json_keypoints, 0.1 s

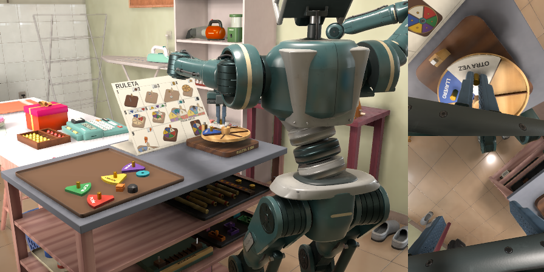R 330 -254 249, 0 0 -100, 0 100 0, 110. L 558 106 98, 0 1 -100, -43 -90 -1, 10. Base. Camera -1065 612 530, 93 -25 -28, -26 -97 -1
{"right": {"points": [330.4, -253.6, 369.0, 330.4, -318.6, 249.0, 330.4, -188.6, 249.0]}, "left": {"points": [557.9, 105.4, 217.5, 551.6, 92.5, 97.4, 564.6, 119.9, 97.6]}, "base": [0.0, 0.0, 0.000]}

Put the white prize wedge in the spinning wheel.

{"right": {"points": [330.4, -253.6, 369.1, 330.4, -318.6, 249.1, 330.4, -188.6, 249.0]}, "left": {"points": [556.7, 108.2, 214.5, 550.7, 97.1, 94.7, 559.5, 115.3, 94.3]}, "base": [-0.1, 0.1, 0.000]}
